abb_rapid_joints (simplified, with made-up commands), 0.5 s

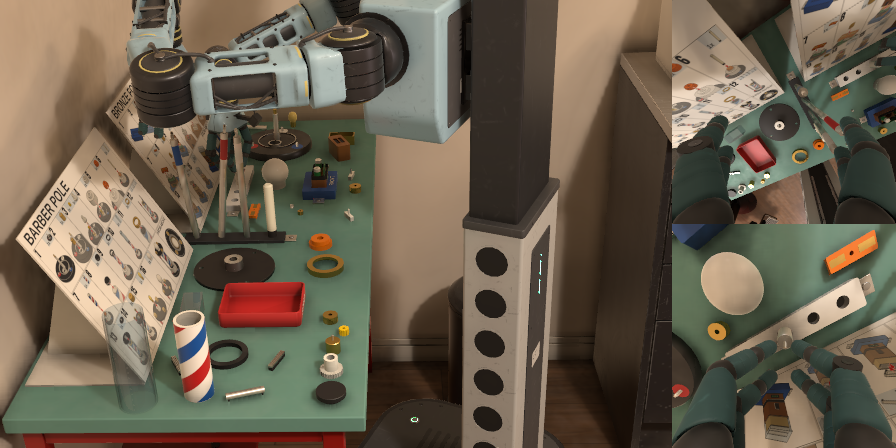R joints 80 18 -106 62 90 -69 -39, 557 -115 61, 0 0 -100, 9 100 0, 14, tips 19 -15 131, 19 15 131, -19 15 131, -19 -15 131. L joints 88 43 -77 102 90 -102 143, 472 162 282, 0 0 -100, -10 -100 0, 112, tips 19 66 131, 19 -66 131, -19 -66 131, -19 66 131. Torso joints 716. Base. Camera -556 1457 906, 43 -77 -47, -89 -46 -5
T_ROB_R: MoveAbsJ [80.3,18.1,-105.8,62.0,90.2,-69.2,-39.3], v10, fine, tool0;
T_ROB_R: g_MoveTo 13.9;
T_ROB_R: Set_thumb [18.6,-14.9,130.9];
T_ROB_R: Set_index [18.6,15.2,131.2];
T_ROB_R: Set_middle [-18.6,15.3,131.2];
T_ROB_R: Set_ring [-18.6,-15.2,130.8];
T_ROB_L: MoveAbsJ [87.6,42.6,-76.7,101.7,90.5,-101.7,143.3], v10, fine, tool0;
T_ROB_L: g_MoveTo 111.7;
T_ROB_L: Set_thumb [18.6,66.1,131.0];
T_ROB_L: Set_index [18.6,-66.1,131.0];
T_ROB_L: Set_middle [-18.6,-66.1,131.0];
T_ROB_L: Set_ring [-18.6,65.9,130.9];
Set_torso [716.0];
Set_base [0.0,0.0,0.0];

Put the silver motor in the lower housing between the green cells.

T_ROB_R: MoveAbsJ [80.3,18.2,-105.9,62.6,89.9,-69.0,-38.7], v10, fine, tool0;
T_ROB_R: g_MoveTo 14.3;
T_ROB_R: Set_thumb [18.5,-15.2,131.0];
T_ROB_R: Set_index [18.6,15.4,130.6];
T_ROB_R: Set_middle [-18.6,15.6,130.6];
T_ROB_R: Set_ring [-18.6,-15.5,130.9];
T_ROB_L: Set_index [18.6,-66.2,131.0];
T_ROB_L: Set_ring [-18.6,65.8,130.6];
